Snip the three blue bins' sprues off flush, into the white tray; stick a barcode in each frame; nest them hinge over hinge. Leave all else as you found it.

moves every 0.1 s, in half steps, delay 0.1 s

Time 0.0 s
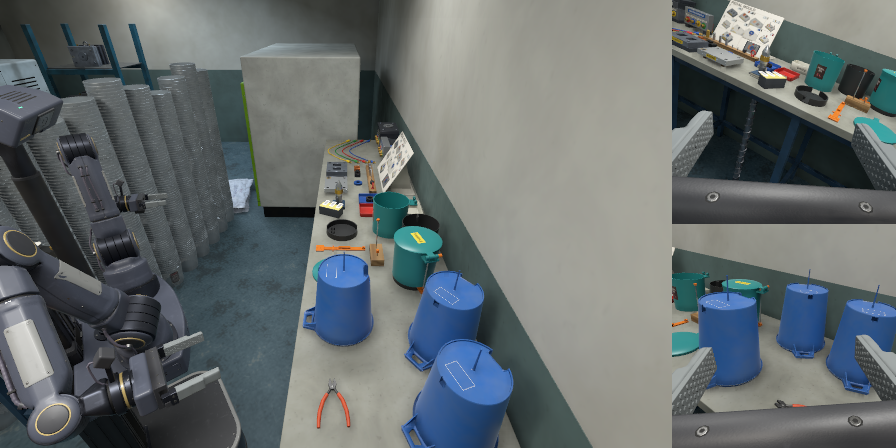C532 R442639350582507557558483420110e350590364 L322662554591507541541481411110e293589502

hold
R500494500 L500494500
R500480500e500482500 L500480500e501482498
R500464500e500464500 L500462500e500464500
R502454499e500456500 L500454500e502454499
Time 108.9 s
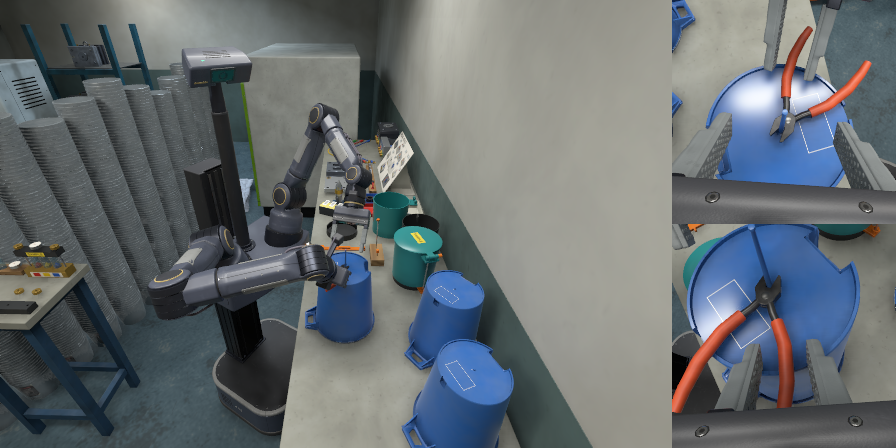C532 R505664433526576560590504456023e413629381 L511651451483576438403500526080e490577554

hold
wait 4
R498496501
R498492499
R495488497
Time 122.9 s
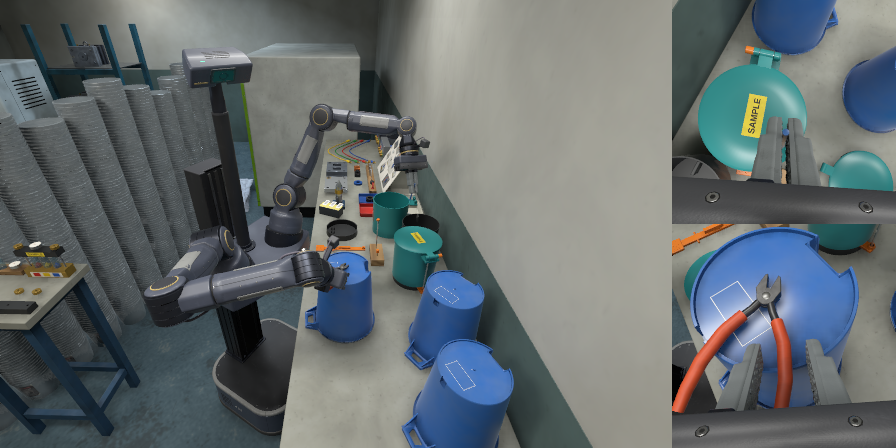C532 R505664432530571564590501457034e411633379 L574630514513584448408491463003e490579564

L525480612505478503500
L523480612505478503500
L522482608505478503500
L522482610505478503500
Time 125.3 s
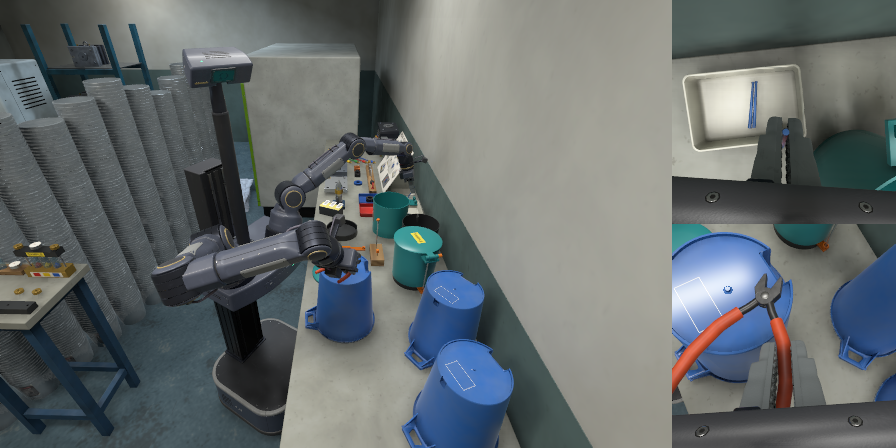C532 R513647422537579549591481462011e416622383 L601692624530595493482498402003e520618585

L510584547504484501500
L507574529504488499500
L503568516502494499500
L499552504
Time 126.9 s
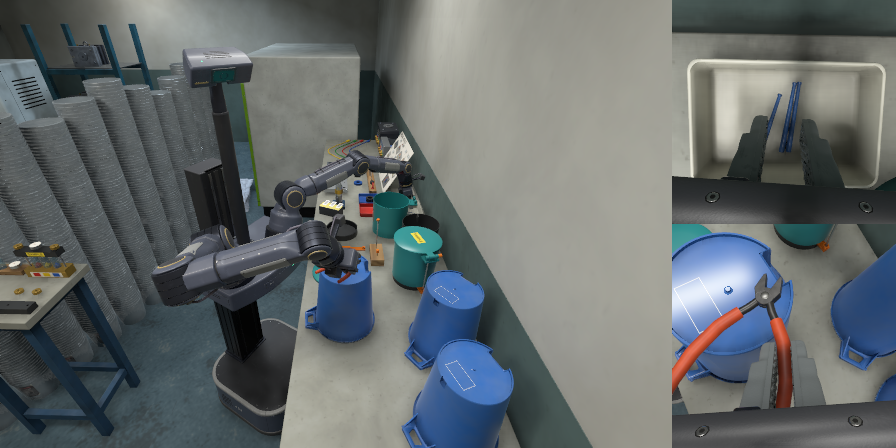C532 R513647422537579549591481462011e416622383 L603714632529596497491500400025e525635589

L489436503499490498500
L475434514499484496500
L456444526499476496500
L432460539499472498500
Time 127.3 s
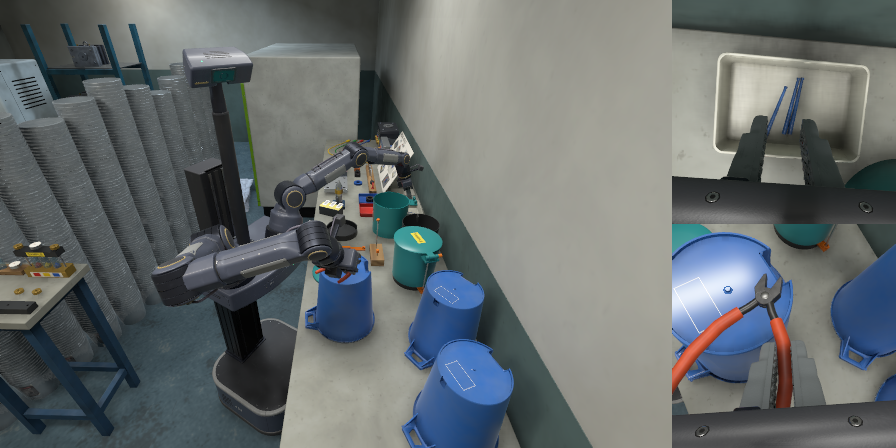C532 R513647422537579549591481462011e416622383 L598700635532595501503499400025e520621588

L414472547501470498500
L405478551501470498500
L414480547499474498500
L436486536500480500500
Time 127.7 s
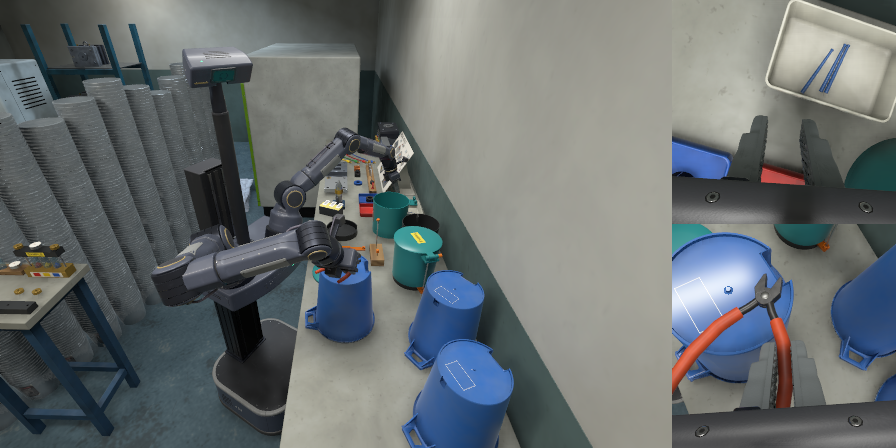C532 R513647422537579549591481462011e416622383 L580695645533594508524499403025e511608589

L457490523500486500500
L480494510
hold
hold
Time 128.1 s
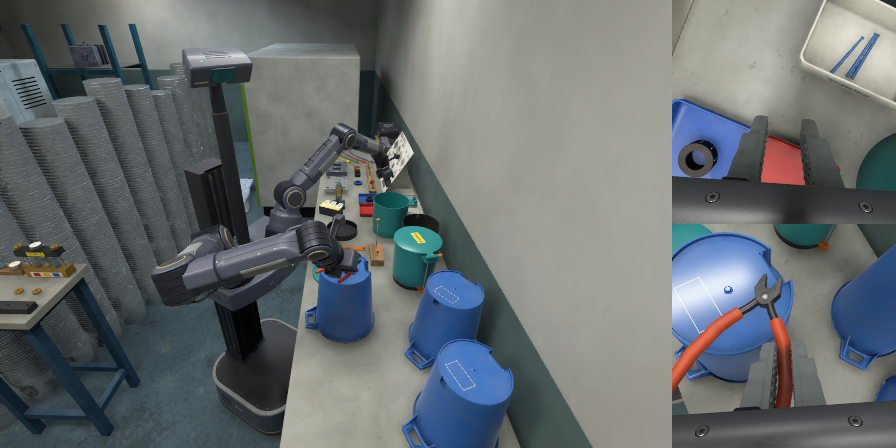C532 R513647422537579549591481462011e416622383 L574694648532594510530499405025e509605589

L498498499
hold
R496498499
R495498497
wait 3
B501497502
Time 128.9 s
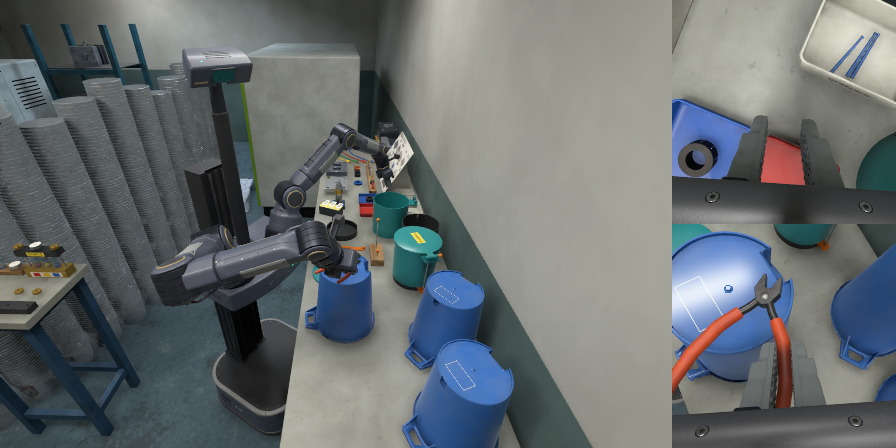C532 R513647422537579549591481462011e416622383 L574694648532594510530499405025e509605589

B504490506
R495500497 B509479511
B514468517
B519459523
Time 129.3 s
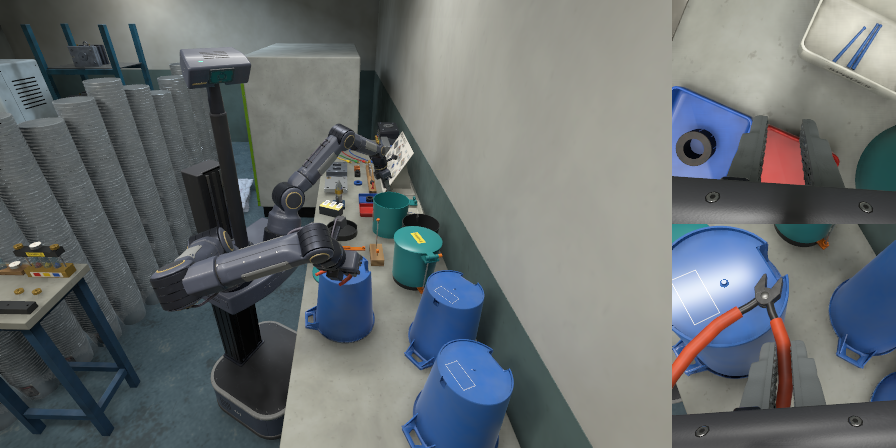C532 R514647418536579550591481465011e417622379 L570695645532594510532499405025e507605586

B523452528
B525447531
B526442533
B527440534
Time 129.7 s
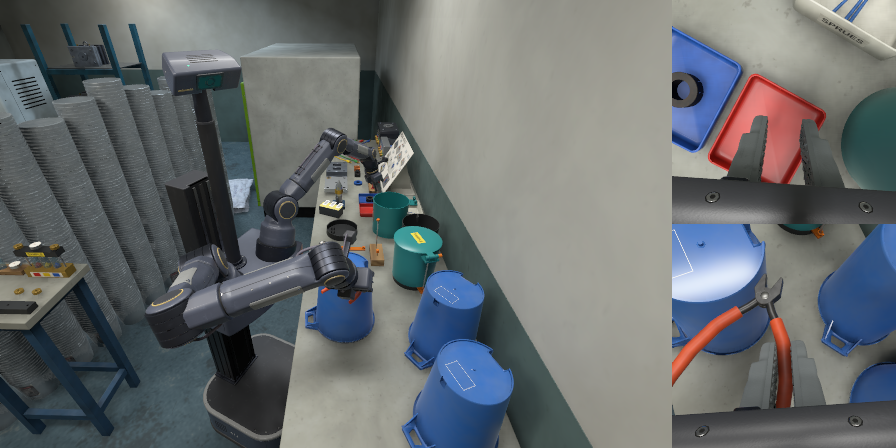C532 R521647401531579553595481474011e429622351 L554695633530594513542499409025e496605566

B527441534
B526444532
B524449529
L498500501 B521456525
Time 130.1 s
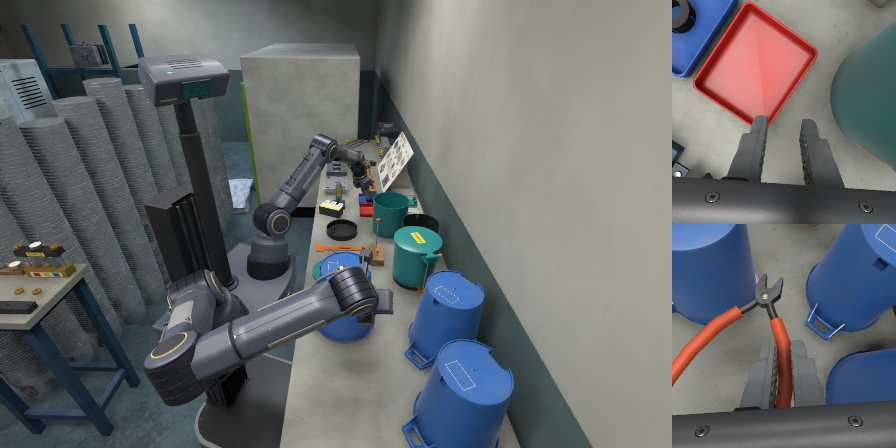C532 R528647384526579556597481483011e442622326 L539694618529594516550500413025e489605547

B516465520
R497496505 B511474515
B506485509
hold
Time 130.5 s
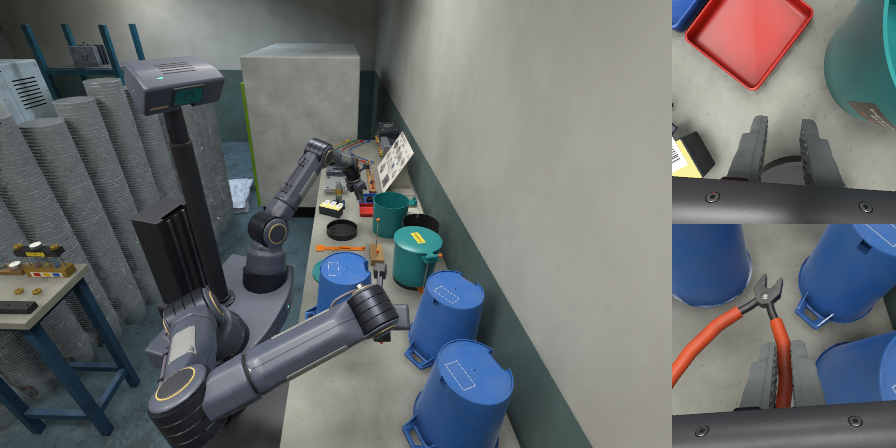C532 R533647377523579557597481487011e449622315 L532694611528594518554500416025e485605538

hold
hold
hold
hold
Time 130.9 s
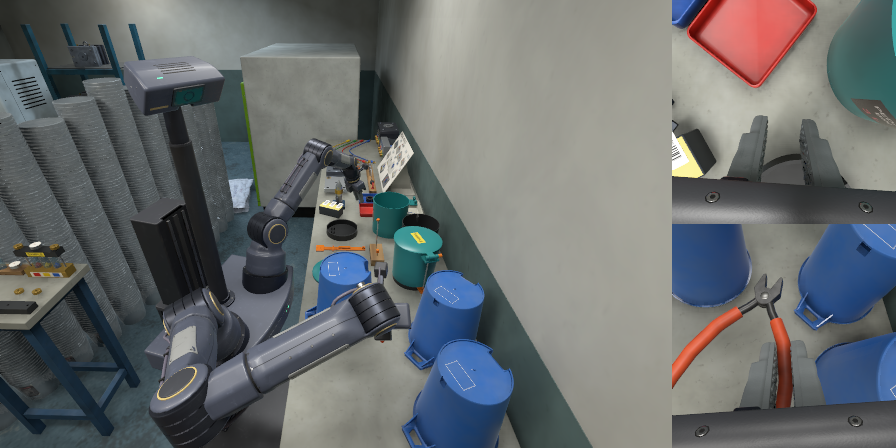C532 R533647378523579557597481488011e449622315 L532695612528594518554499416025e485605538

hold
hold
R491510498501498502500 L488502508500496500504
R486528496503494503500 L474508518500492500500
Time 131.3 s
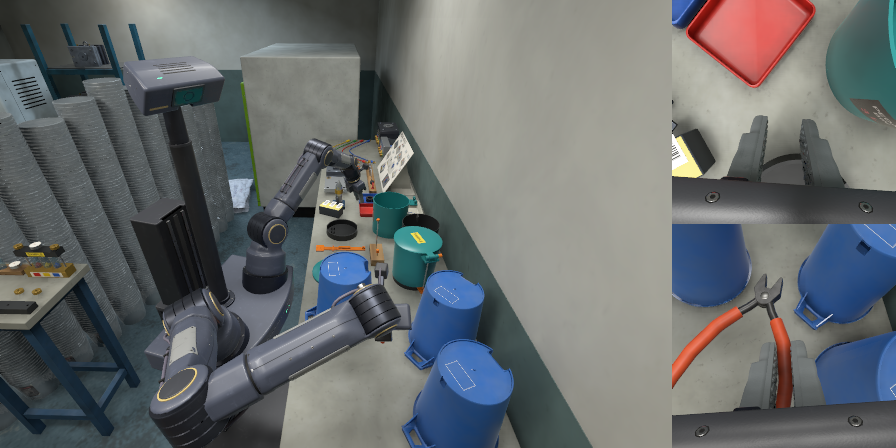C532 R532648377522579557598481488011e449623315 L532695612528594518555500417025e485605538

R477554494506488505500 L452514535502486499500
R467578493506482507500 L434518551506480498500
R460592493507478508500 L421520563508478498500
R458602492509476510500 L410518571509478495500
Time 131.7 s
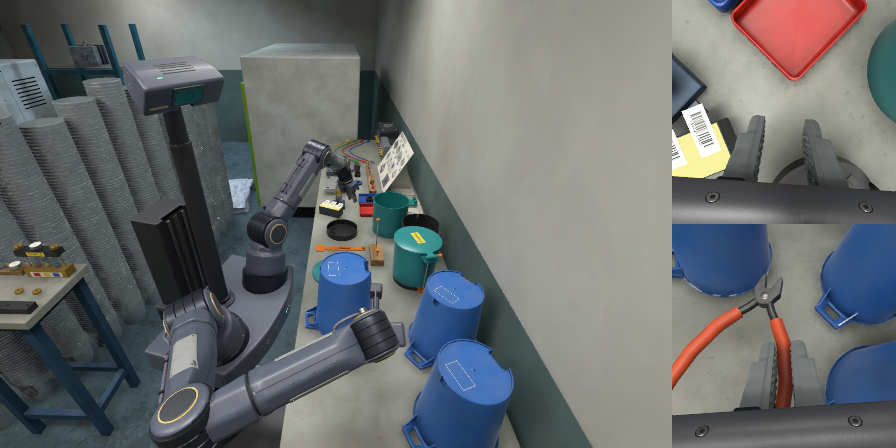C532 R528661376513578561599485497011e449629312 L521698621526594523564501423029e483607540

R458604494509476510500 L414516569511478495500
R459606496509478508500 L418514566512476492500
R461604495507478508500 L431512562514474490500
R460606491507476510500 L435514561515470487500
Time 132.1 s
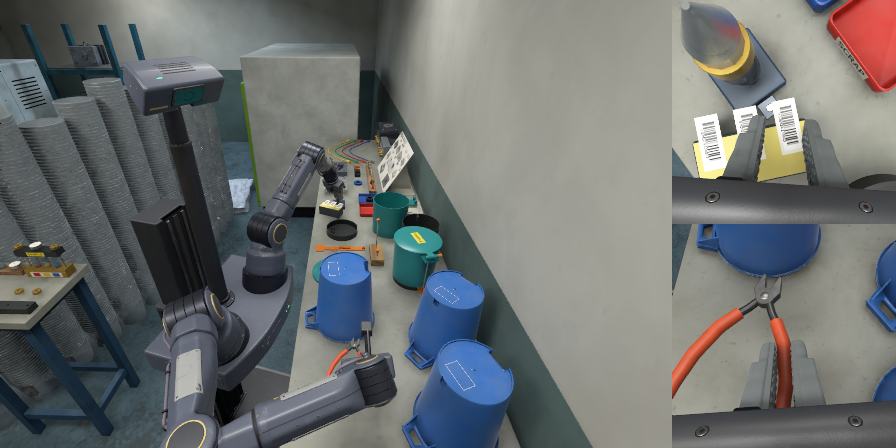C532 R518687375494573568598493516011e448649308 L501703637526589537579503438029e476612548

R462602491507478510500 L447512553514472485500
R459602489507478510500 L452510548514474485500
R464590492504482507500 L468504533510482491500
R474582495504486505500 L479504519507490494500
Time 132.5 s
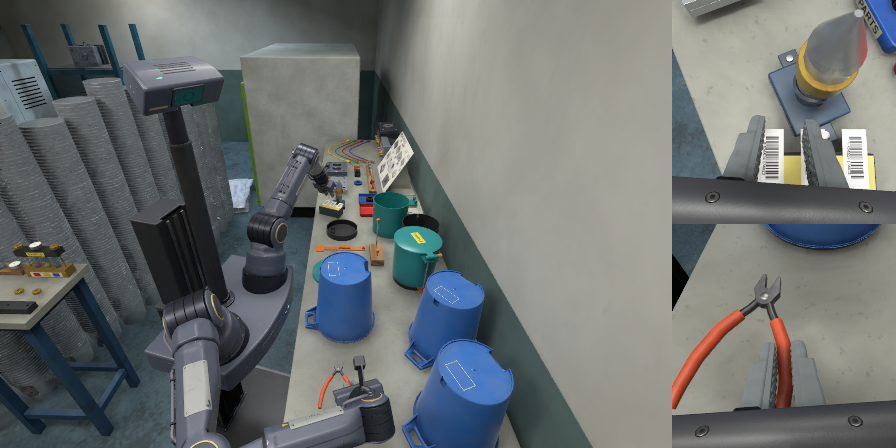C532 R511707373480569569595498530011e449660308 L492705647526583549588501453029e472614552

R482566501501492504500 L490500507503496497500
R489552503501496502500
R495536504
R497524503
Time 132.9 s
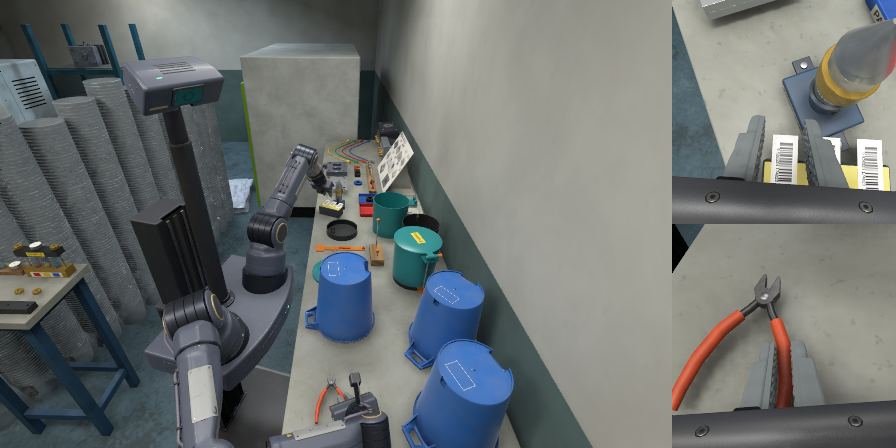C532 R508721374474568569593500536011e449669309 L491705649526582551590500455029e471615553

R498512501
R498506499500500500525
hold
hold
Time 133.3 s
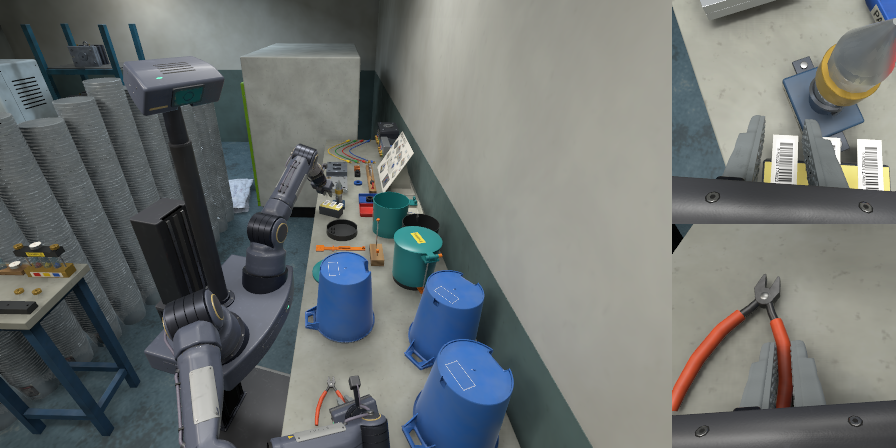C532 R508723374474568569593500536011e449671310 L491705649526582551589500455029e471615553

hold
hold
hold
R500496500
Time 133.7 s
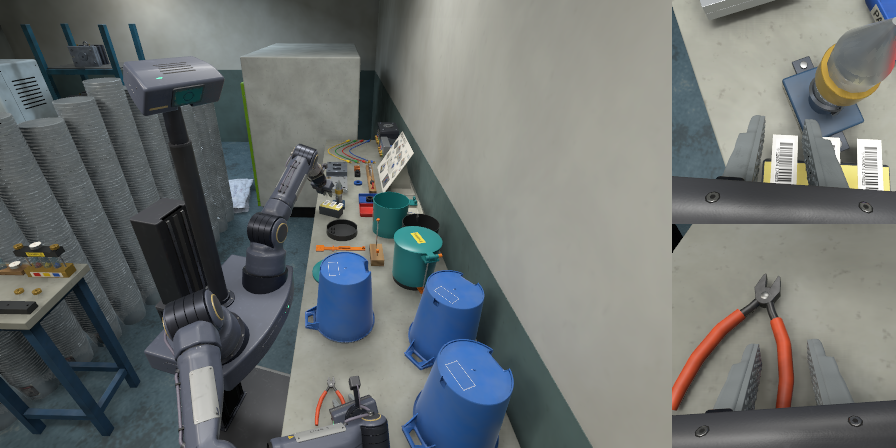C532 R508723374474568569593500536036e449671310 L491705649526582551589500455029e471615553

R500490500
R498482499500502500500
R496480499498504501500
R494484502498508501500
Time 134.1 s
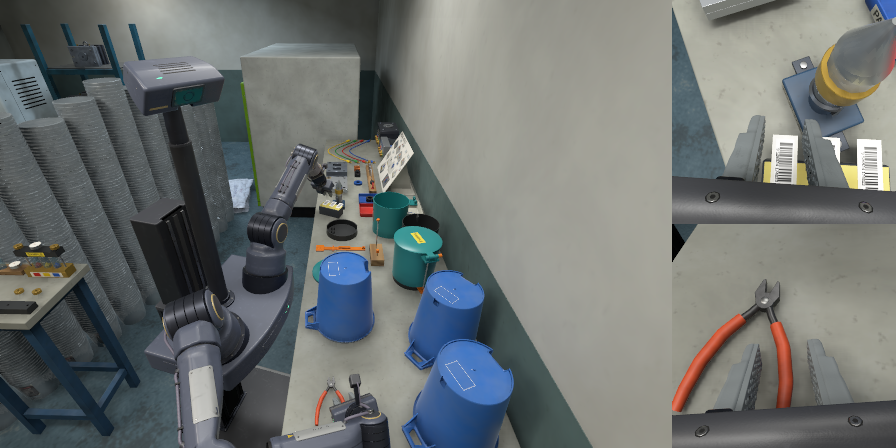C532 R508721374475568569594500535036e449670310 L491705649526582551589500455029e471615553

R494494502498510501500
R494502502498508501500
R496504501
hold
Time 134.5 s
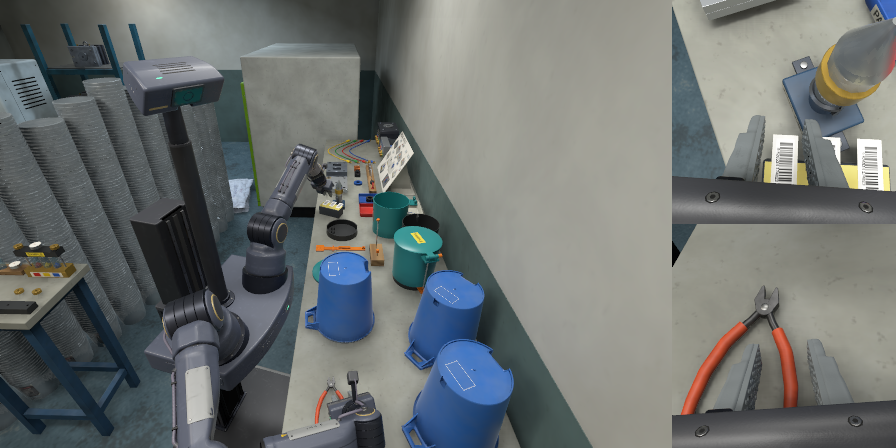C532 R507720375478569569596501529036e447668308 L491705649526582551589500455029e471615553

hold
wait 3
L499498496
hold
hold
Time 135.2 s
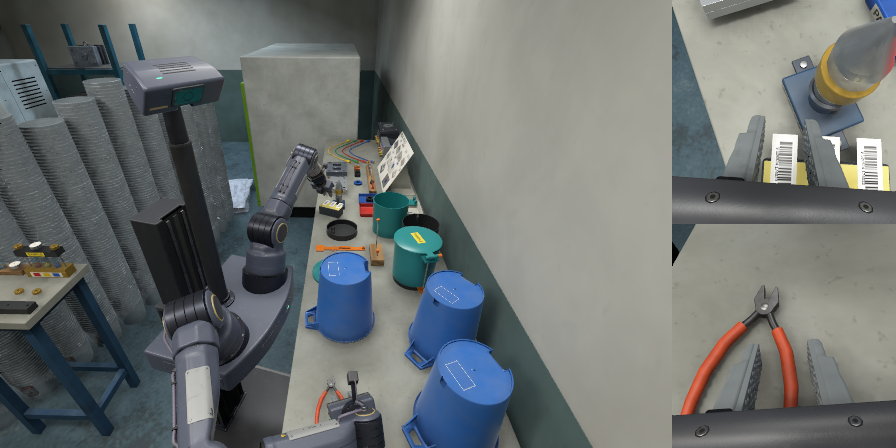C532 R507720375478569569596501529036e447668308 L491705648526582551589500455029e471615553

L498498499
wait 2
L497500497
L497506497500498500500
L496514495
L498520492500498500500
L496522493
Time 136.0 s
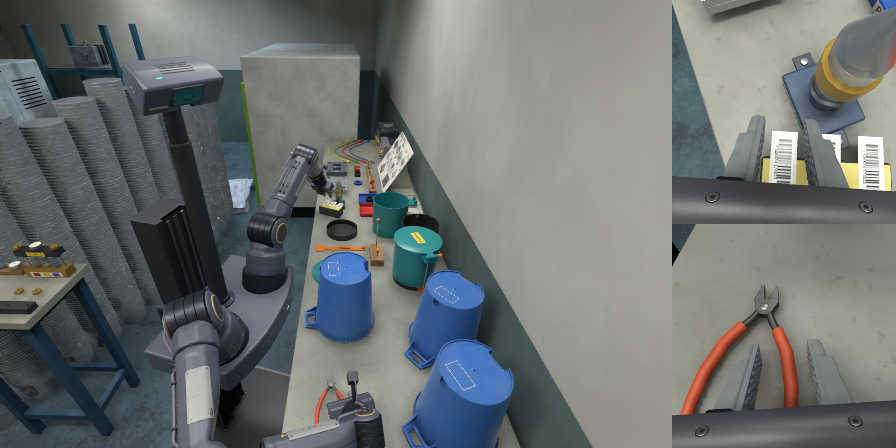C532 R507720375478569569596501529036e447668308 L491708647525582552590500456029e471616553

L498520494499498498500
L497516497
L498512499
L498508499
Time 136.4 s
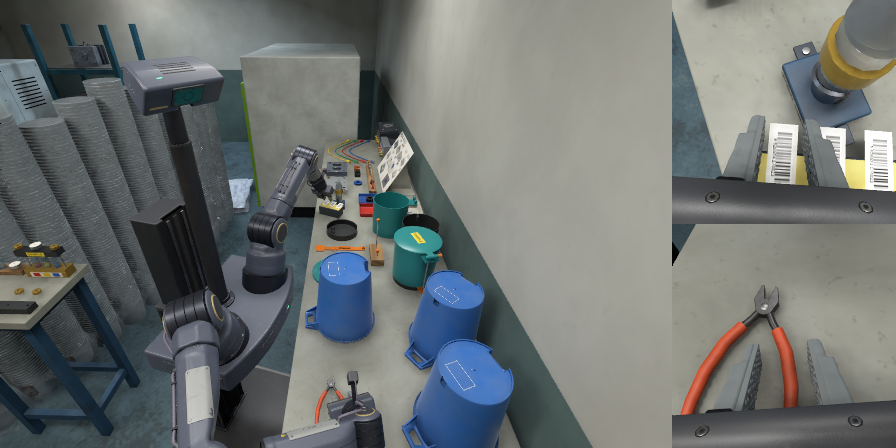C532 R507720375478569569596501529036e447668308 L490712647525582552590500457029e471617554

hold
hold
L498498499500500500490
hold
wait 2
